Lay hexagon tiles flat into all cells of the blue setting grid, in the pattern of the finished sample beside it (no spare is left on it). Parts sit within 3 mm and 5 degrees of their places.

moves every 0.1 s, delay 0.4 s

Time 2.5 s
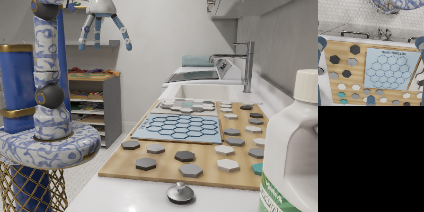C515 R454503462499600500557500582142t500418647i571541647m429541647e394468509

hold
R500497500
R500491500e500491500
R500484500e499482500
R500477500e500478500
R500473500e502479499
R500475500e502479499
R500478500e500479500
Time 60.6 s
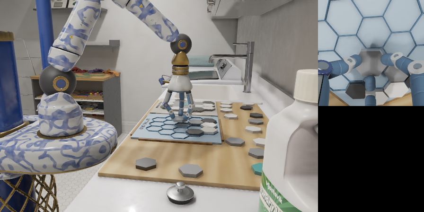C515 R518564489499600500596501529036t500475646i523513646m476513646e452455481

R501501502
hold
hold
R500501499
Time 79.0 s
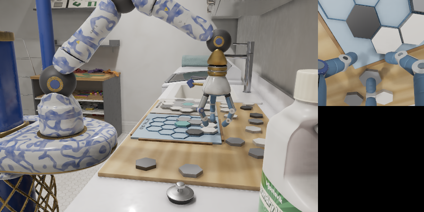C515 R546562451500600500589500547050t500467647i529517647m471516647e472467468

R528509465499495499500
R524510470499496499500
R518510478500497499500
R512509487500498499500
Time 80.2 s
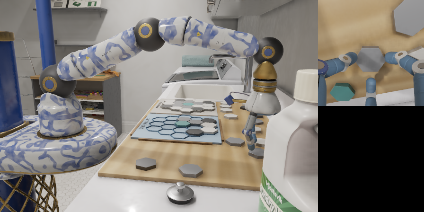C515 R568568424500600500582500557050t500467647i529517647m471516647e491493450

R500509499t500503500i497498500m503499500
R500505500t500505500i495497500m504497500
R500503500t500505500m504497500
Rt500500499i499500500m504497500
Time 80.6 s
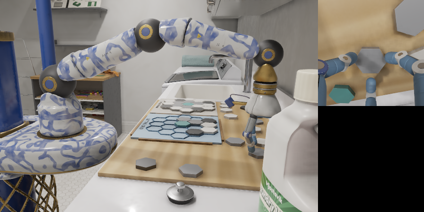C515 R568571424500600500583500556050t500467647i529517647m471516647e492494450

Rt500506498i494496498m506497498
R500501500t500507498i492495497m507496497
R500500500
hold
R500501500i493496498m506497498
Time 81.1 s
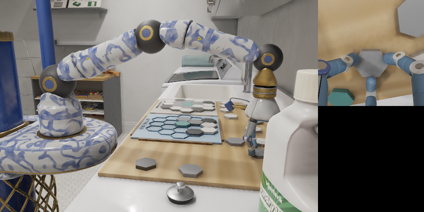C515 R568572424500600500583500556043t500470646i526515647m475515647e492495450

Rt500504499i493496498m507496498
Ri492495497m508496497
Rt500505498i491495496m509495496
Rt500506498i490494496m510494496
Rt500507497i488494495m512494495
R500501500t500508497i487493495m513493495
R500500500t500509497i486492494m514493494
R500499500t500510497i485492494m515492494
R500498500t500511496i484491493m516491493
R500496500t500512495i483491492m517491492
R499493500t500513495i482490492m518490492
R495488503500502500500t500514494i481489491m519490491
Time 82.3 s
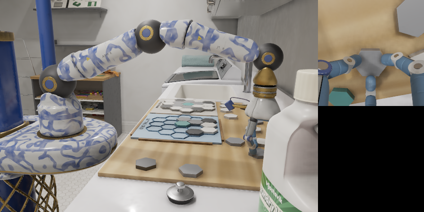C515 R568572424500600500583500556037t500475646i523513646m476513646e492495450

R490484509500503500500i480489490m520489490
R482485517500504500500t500515493i479488489m521488489
R473489524500504500500t500516493i478488488m522488489
R466494531500504500500t500517492i477487487m523487488
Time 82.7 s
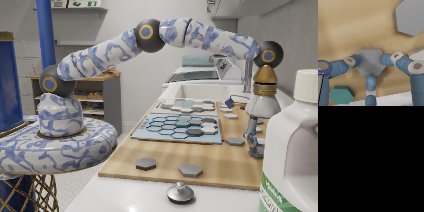C515 R567569424500600500583500555037t500474646i523513646m477513646e491492450

R462498534500505501500t500518492i476487487m524487487e472464527
R461499535500505501500t500519491i475486486m525486486
R461500535500505501500
R460500534500504501500
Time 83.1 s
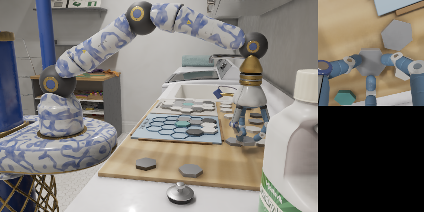C515 R556564434501600500586499551037t500475646i523513646m477513646e482477458

R460500535501504501500
R461500535501505501500
R462500534500505501500
R465500532500505501500
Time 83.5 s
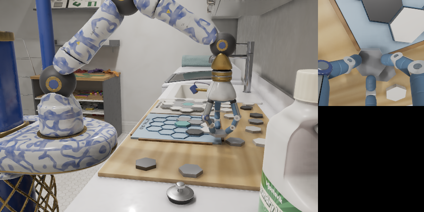C515 R540564450501600499590499544036t500475646i523513646m477513646e469464468

R469500528500504501500
R478502520500503501500
R487503512501503501500
R495503506
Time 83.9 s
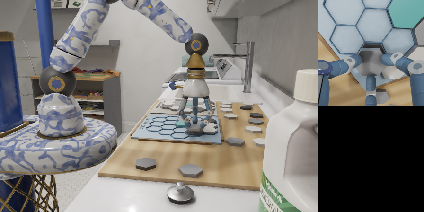C515 R523564464501600499593499538036t500475646i523513646m477513646e456456473

hold
hold
hold
R500501500
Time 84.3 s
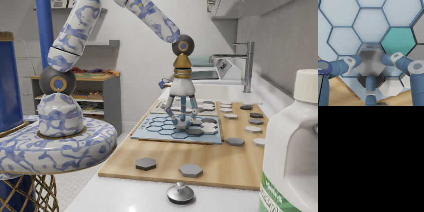C515 R517566471501600500594500534036t500475646i523513646m477513646e451454474

R500503500
R500505500
R500506500
R500506500
R500504500
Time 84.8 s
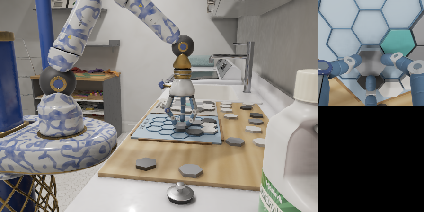C515 R517566471500600500594500534036t500475646i523513646m477513646e452454474

Rt500513495i482490491m518490491
Rt500502498i495497497m505497497
Rt500493500i504503500m496503500
Rt500492501i506504501m494504501
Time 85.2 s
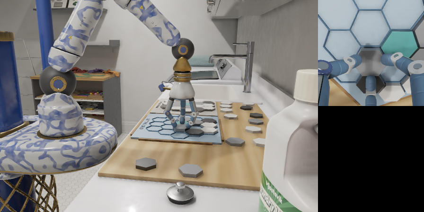C515 R517569471500600500594500534036t500475646i523513646m477513646e453455474

Ri507505501
Ri504502501
hold
hold
R500495499i499500500
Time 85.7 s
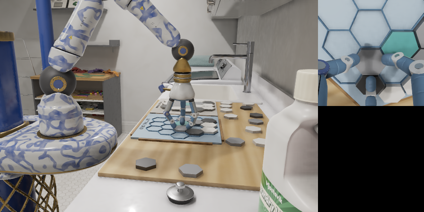C515 R517569471500600500594500534046t500468646i527515646m473516646e453455474

R500490499
R497486495500502500500
R494485488500503500500
R490488476500504500500
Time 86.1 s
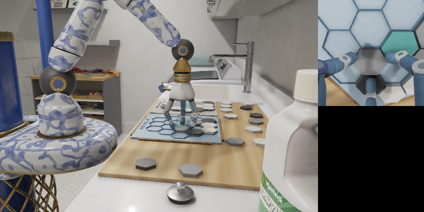C515 R517568471500600500594500534051t500467647i529517647m471517647e453454474

R486494466500505501500
R482498458500506501500
R480499454500506500500
R478500451499505500500
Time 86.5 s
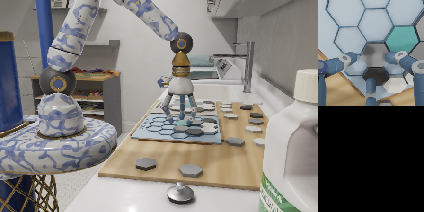C515 R514562465501600500595499530051t500467647i529517647m471517647e448452471

R479500451499505500500
R479500452499506500500
R479500452500506500500
R479503452500505501500
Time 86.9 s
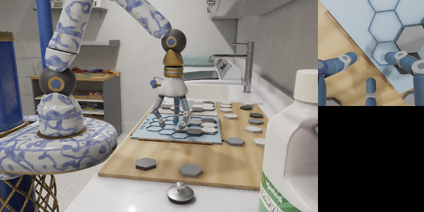C515 R506562446500600500597500522051t500467647i529517647m471517647e443450465

R480506453499505501500e508503491
R481509456499506500500e510504491
R483510462499505500500
R488510472499504500500
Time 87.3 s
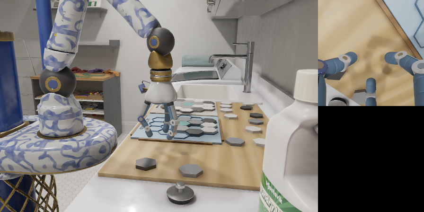C515 R496562426500600501599500514051t500467647i528517647m471517647e442449459

R493509483499504500500
R497505492
hold
hold
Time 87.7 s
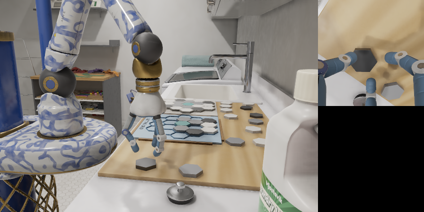C515 R489566410500600500600500507051t500467647i528517647m471517647e446451455

R500500501
R500501501
R500504501
R500508501500499501500
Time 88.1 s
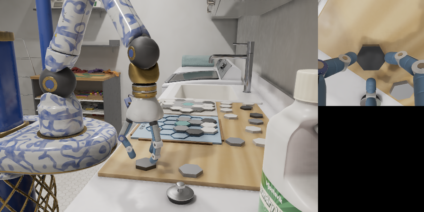C515 R488568408500600500600500505051t500467647i528517647m471517647e447452454

R500510500
R500509500t500503500i497498500m503498500
R500506500t500505500i495497500m505497500
R500503500t500505500
